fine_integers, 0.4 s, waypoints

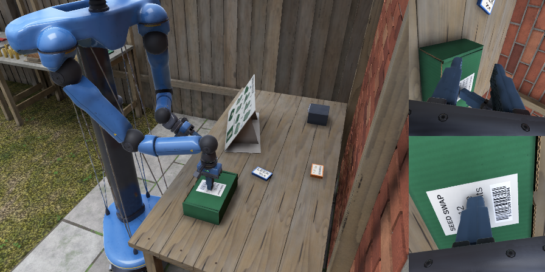R 538 68 89, 0 0 -100, -93 -36 0, 0. L 378 178 171, 78 30 -55, 52 19 83, 40. Base. Camera 1253 -655 1057, -59 58 -57, 72 69 -4
53833,6769,8932,-25873,17764,-8,0,37763,17758,17064,13488,19585,10566,4034,0,0,0

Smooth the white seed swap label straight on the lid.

50889,5653,9068,-25876,17753,8,72,37669,17719,17110,13471,19578,10583,4034,-1,6,-2
